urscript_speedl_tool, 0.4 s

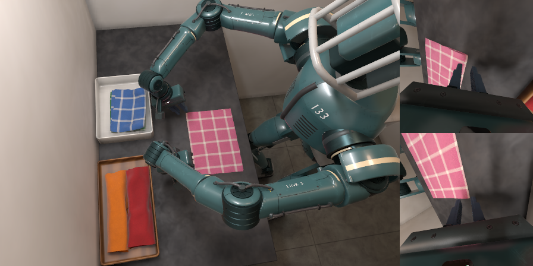R -9 1008 555, 46 89 2, -88 46 -13, 22. L 19 1008 329, 44 89 10, -88 45 -12, 20. Camera 1063, 5 91 42, 100 -6 0

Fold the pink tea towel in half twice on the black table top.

speedl(in_tool([0.003, -0.021, -0.020, -0.19, 0.03, 0.09]), a=5) # right
rq_move(197) # right
speedl(in_tool([-0.006, -0.004, -0.028, -0.18, 0.01, 0.12]), a=5) # left
rq_move(198) # left
